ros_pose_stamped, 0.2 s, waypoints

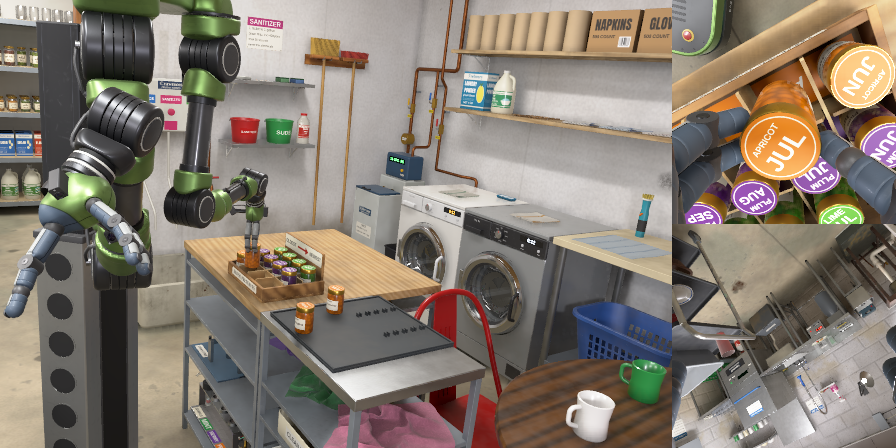R 287 -676 1304, 43 -70 -57, 88 19 43, 126, tips 0 -75 146, 12 74 147, -12 74 147. L 118 547 977, 1 -3 -100, -14 99 -3, 42, tips 0 29 145, 12 -30 146, -12 -30 147. Base. Camera 651 -1230 1549, -14 96 -25, 98 17 8
right_pose: {position: {x: 0.2868, y: -0.6759, z: 1.3040}, orientation: {x: 0.627, y: 0.627, z: -0.109, w: 0.450}}
right_gripper: {position: 0.1261}
right_thumb: {thumb_x: 0.0000, thumb_y: -0.0749, thumb_z: 0.1456}
right_index: {index_x: 0.0115, index_y: 0.0736, index_z: 0.1467}
right_middle: {middle_x: -0.0115, middle_y: 0.0736, middle_z: 0.1467}
left_pose: {position: {x: 0.1179, y: 0.5473, z: 0.9767}, orientation: {x: -0.069, y: 0.998, z: -0.013, w: 0.003}}
left_gripper: {position: 0.0415}
left_thumb: {thumb_x: 0.0000, thumb_y: 0.0288, thumb_z: 0.1446}
left_index: {index_x: 0.0115, index_y: -0.0300, index_z: 0.1464}
left_middle: {middle_x: -0.0115, middle_y: -0.0296, middle_z: 0.1466}
base: {forward: 0.0000, left: 0.0000, turn_left: 0.000}

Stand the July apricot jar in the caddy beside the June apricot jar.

right_pose: {position: {x: 0.2872, y: -0.6764, z: 1.3037}, orientation: {x: 0.629, y: 0.629, z: -0.107, w: 0.444}}
left_pose: {position: {x: 0.1178, y: 0.5474, z: 0.9307}, orientation: {x: -0.063, y: 0.998, z: -0.010, w: 0.002}}
left_gripper: {position: 0.0271}
left_thumb: {thumb_x: 0.0000, thumb_y: 0.0141, thumb_z: 0.1409}
left_index: {index_x: 0.0115, index_y: -0.0178, index_z: 0.1435}
left_middle: {middle_x: -0.0115, middle_y: -0.0174, middle_z: 0.1437}
base: {forward: 0.0000, left: -0.0001, turn_left: 0.000}
